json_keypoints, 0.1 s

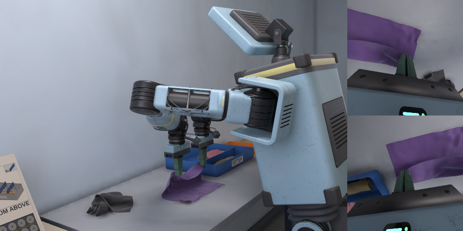R 409 -35 103, 0 0 -100, -1 100 0, 2. L 410 141 104, 0 0 -100, 0 100 0, 3. Base. Camera -459 1270 534, 61 -78 -14, -79 -61 -5
{"right": {"points": [408.8, -35.4, 223.3, 409.1, -45.9, 103.3, 408.9, -23.7, 103.4]}, "left": {"points": [409.8, 141.2, 224.5, 409.8, 151.9, 104.4, 409.8, 129.3, 104.5]}, "base": [0.0, 0.0, 0.000]}

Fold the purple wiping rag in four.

{"right": {"points": [396.9, -36.1, 217.3, 397.1, -45.6, 97.3, 396.9, -25.6, 97.4]}, "left": {"points": [399.0, 141.3, 218.5, 398.9, 153.0, 98.4, 398.8, 128.6, 98.5]}, "base": [0.0, -0.1, 0.000]}
